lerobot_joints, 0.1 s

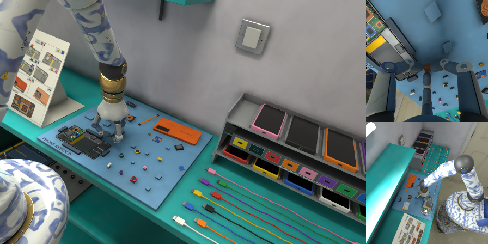R joints 1 29 7 120 -6 31 71, 454 35 835, 1 0 -100, 49 -87 0, 16, tips 0 -17 133, 14 8 133, -13 8 134. Torso joints 504. Base. Camera -34 -390 1375, 76 30 -57, 47 -87 17
{"j1.pos": 0.6, "j2.pos": 28.7, "j3.pos": 6.7, "j4.pos": 119.8, "j5.pos": -6.1, "j6.pos": 31.5, "j7.pos": 71.4, "grip.pos": 11, "thumb_x.pos": 0.0, "thumb_y.pos": -16.7, "thumb_z.pos": 133.1, "index_x.pos": 14.0, "index_y.pos": 8.2, "index_z.pos": 133.4, "middle_x.pos": -13.2, "middle_y.pos": 7.9, "middle_z.pos": 133.6, "t1.pos": 504.4, "forward.pos": 0.0, "left.pos": 0.0, "turn_left.pos": 0.0}

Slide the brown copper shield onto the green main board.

{"j1.pos": -6.3, "j2.pos": 28.1, "j3.pos": 7.8, "j4.pos": 121.1, "j5.pos": -6.9, "j6.pos": 30.9, "j7.pos": 80.0, "grip.pos": 1, "thumb_x.pos": 0.0, "thumb_y.pos": -14.1, "thumb_z.pos": 132.0, "index_x.pos": 10.0, "index_y.pos": 6.0, "index_z.pos": 131.2, "middle_x.pos": -9.3, "middle_y.pos": 5.8, "middle_z.pos": 131.4, "t1.pos": 504.1, "forward.pos": -0.1, "left.pos": 0.1, "turn_left.pos": 0.0}
